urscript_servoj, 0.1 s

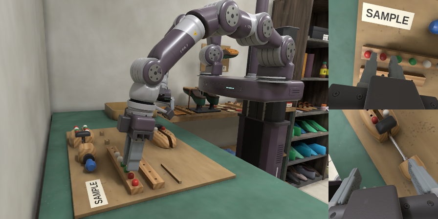R joints 19 -1 85 82 77 41 -157, 363 -140 87, 25 59 -77, 92 -39 -1, 94. L joints 8 69 5 57 2 39 -10, 635 265 68, 18 0 -98, 0 -100 0, 26. Torso joints 786. Base. Camera 778 733 298, -43 -88 -19, -90 44 3
servoj([0.3239, -0.0255, 1.4775, 1.4320, 1.3381, 0.7160, -2.7337]) # right
rq_move(0) # right
servoj([0.1414, 1.2003, 0.0856, 0.9920, 0.0369, 0.6840, -0.1717]) # left
rq_move(186) # left
set_torso([0.786])
set_base([0.000, 0.000, 0.0000])

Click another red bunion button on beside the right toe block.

servoj([0.1405, 1.2169, 0.0844, 0.9787, 0.0371, 0.6820, -0.1708]) # left
set_base([0.000, 0.000, 0.0001])
